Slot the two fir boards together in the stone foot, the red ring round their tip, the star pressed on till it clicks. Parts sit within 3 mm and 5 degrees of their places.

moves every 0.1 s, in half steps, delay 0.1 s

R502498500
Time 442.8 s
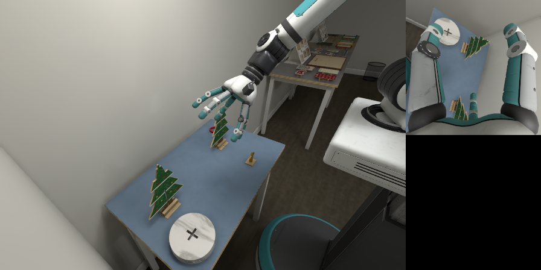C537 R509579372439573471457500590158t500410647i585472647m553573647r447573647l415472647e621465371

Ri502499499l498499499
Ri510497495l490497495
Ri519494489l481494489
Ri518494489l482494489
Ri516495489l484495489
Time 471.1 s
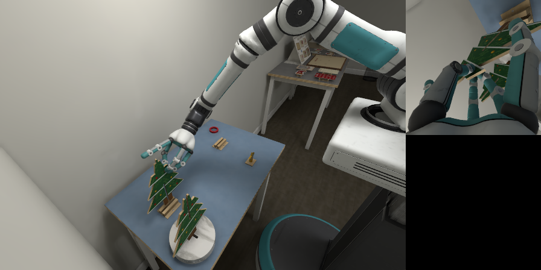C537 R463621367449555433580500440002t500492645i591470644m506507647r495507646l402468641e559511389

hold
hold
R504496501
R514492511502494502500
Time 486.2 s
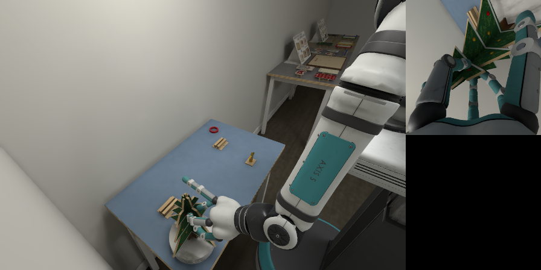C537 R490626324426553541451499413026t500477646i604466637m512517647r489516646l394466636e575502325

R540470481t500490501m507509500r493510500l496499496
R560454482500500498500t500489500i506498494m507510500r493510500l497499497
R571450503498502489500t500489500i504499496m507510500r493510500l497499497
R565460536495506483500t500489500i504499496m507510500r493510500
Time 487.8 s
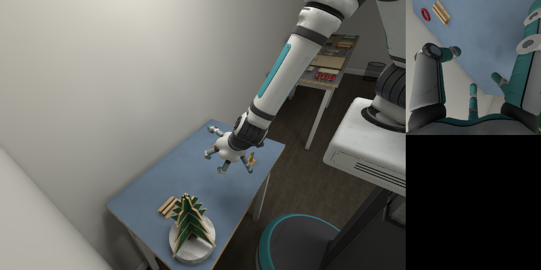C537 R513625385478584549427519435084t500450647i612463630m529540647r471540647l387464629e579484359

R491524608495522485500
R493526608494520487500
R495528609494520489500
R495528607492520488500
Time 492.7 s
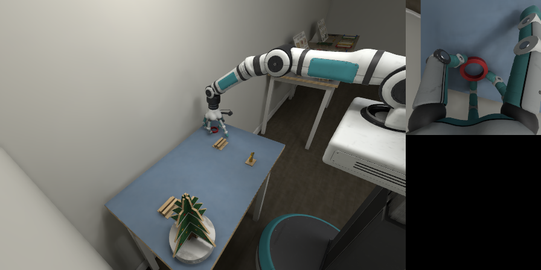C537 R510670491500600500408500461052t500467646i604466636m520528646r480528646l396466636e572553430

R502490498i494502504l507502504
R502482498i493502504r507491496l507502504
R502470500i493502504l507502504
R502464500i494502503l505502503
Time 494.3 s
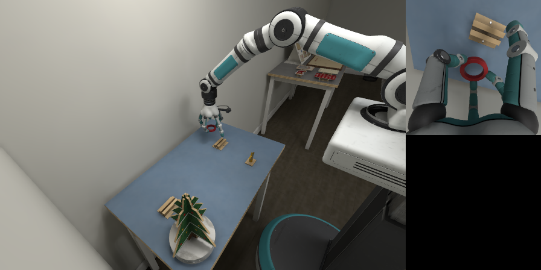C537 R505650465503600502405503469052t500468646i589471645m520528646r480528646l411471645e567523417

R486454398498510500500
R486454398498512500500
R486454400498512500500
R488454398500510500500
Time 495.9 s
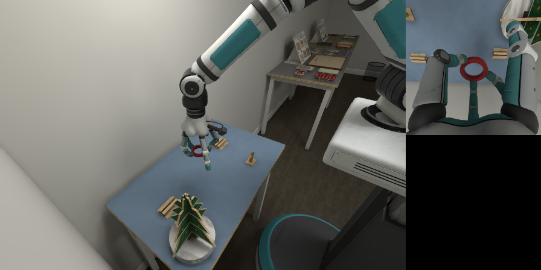C537 R491611374500600500400500501052t500468646i589471645m520528646r480528646l411471645e574488369

R484458398498508500500
R486458396498508502500
R486462396498508502500
R484464396500506500500
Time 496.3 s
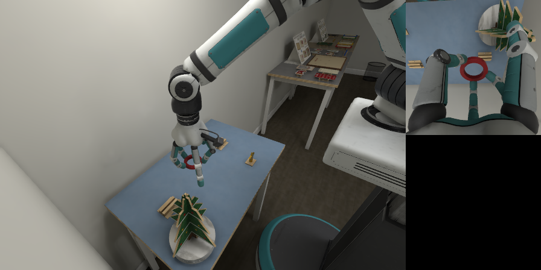C537 R488603355500600500400500506052t500468646i589471645m520528646r480528646l411471645e575487362

R486472398500506498500
R488484406500506500500
R493506436
R498524467500502500500
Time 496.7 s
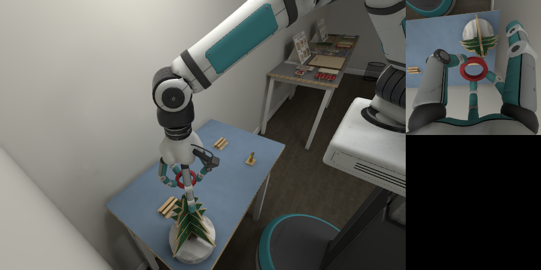C537 R484598331500600500401500511052t500468646i589471645m520528646r480528646l411471645e573491352

R502522490
R502506498500500502500
hold
hold
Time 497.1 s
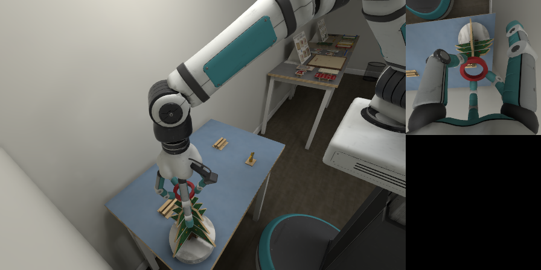C537 R483602329501600501401501512052t500468646i589471645m520528646r480528646l411471645e572492351

R502498500
hold
R502508502
R504526503498500500500
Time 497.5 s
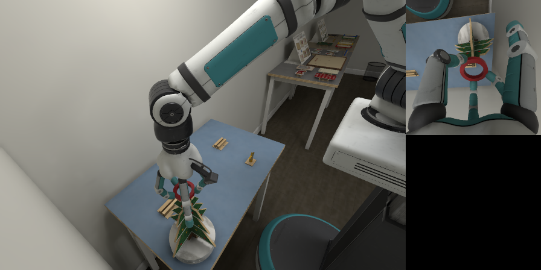C537 R483602329500600501401500512052t500468646i589471645m520528646r480528646l411471645e572492351

R504542503
R502548500
R504546501
R504538501
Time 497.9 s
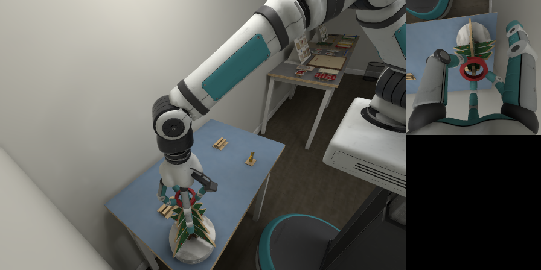C537 R483611329501600500401501512052t500468646i589471645m520528646r480528646l411471645e569495351

R504530501
R502522500
R504512501
hold
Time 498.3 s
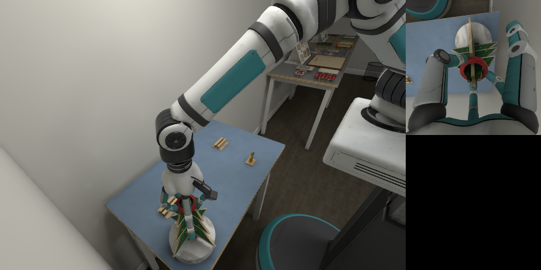C537 R483618329501600500401501512052t500467646i589471645m520528646r480528646l411471645e566498350

R504500499
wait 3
Rt500506498m497495499r503495499
R504502501t500501500m500499500r500499500
Rt500499500m500501500r500501500
Rm500501500r500501500
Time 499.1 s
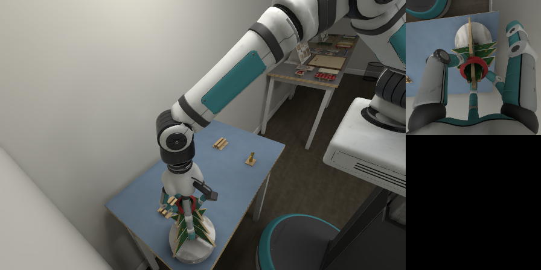C537 R483618329500600500401500512053t500466647i589471645m521529646r480528646l411471645e566498350

Rt500500499m500501500r499501500
Rt500499499m501501499r499502500
Rt500495500i502500499m503504500r496505501l498499499
R504496501t500493500i512496493r495506501l488496493
R504468501t500495500i516495490r494506501l487496492
R504436501t500498500i517494488m501501500r496504501l487496492
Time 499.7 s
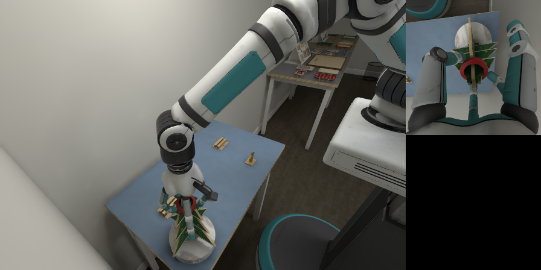C537 R483618329500600500401500512063t500461646i593470644m523532646r478532646l407470643e566498350

R505410505i512496491r500500501l489496492
R507408516502502500500i508497493r501498500l491497493
R520446548506510503500r502498500l493497494
R535492577508516503500i502499498
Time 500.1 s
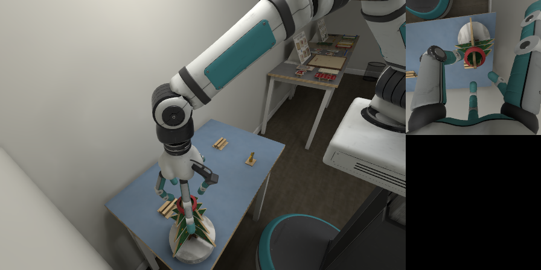C537 R484602330500600500401500512067t500459646i610464632m524533646r475534647l392465633e572491352

R547522590510516502500
R554532585510514502500i501500499l499500499
R559540578510514500500
R564544573511514498500
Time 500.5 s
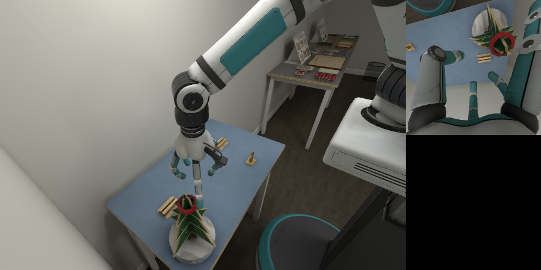C537 R492604348499600506403497523066t500459646i612463630m524533646r476533647l388463630e578485358

R567546569511512498500
R567544569511512498500
R567544569511512496500
R567544569511512494500
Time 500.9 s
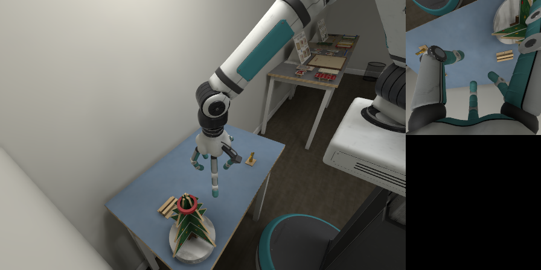C537 R506614363501599514405496532066t500459646i612464629m524533646r476533647l388463629e580483362

R567544569511512494500
R566544571509512496500
R566542573509512496500
R564540573509512494500
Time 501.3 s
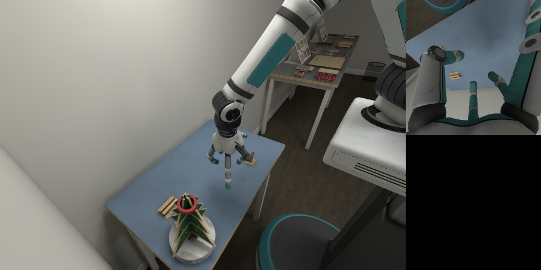C537 R520624379506598520408498540066t500459646i612464629m524533646r476533647l388463629e579483367

R564538573509512494500
R564538575509512494500
R564540575507512495500
R564540575507512495500
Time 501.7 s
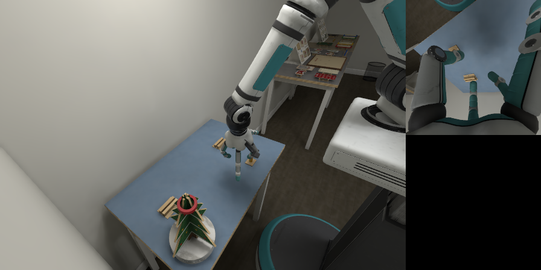C537 R533633395513596525412499548066t500459646i612464629m524533646r476533647l388464629e577485373

R562542572505514495500
R559544566505512497500
R548544551504508499500
R534538537502506498500
